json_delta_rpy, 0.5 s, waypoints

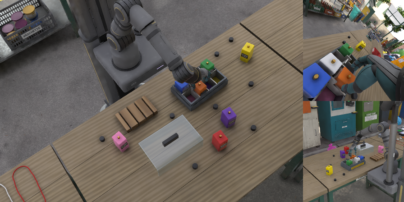R 428 152 99, -2 -1 -100, -5 100 -1, 52, tips 13 7 104, 20 71 105, 6 71 105. Base. Camera 1025 -375 1285, -47 23 -85, 57 81 -10

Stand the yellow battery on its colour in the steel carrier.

{"arm": {"position": {"x": -8.9, "y": 112.0, "z": 42.5}, "rotation": {"roll": 0.2, "pitch": -0.6, "yaw": -27.3}, "grip": 0.65, "thumb": {"thumb_x": 0.1, "thumb_y": -0.1, "thumb_z": 0.0}, "index": {"index_x": -0.1, "index_y": -0.4, "index_z": 0.0}, "middle": {"middle_x": -0.1, "middle_y": -0.4, "middle_z": 0.0}}, "base": {"forward": 0.0, "left": 0.1, "turn_left": 0.0}}
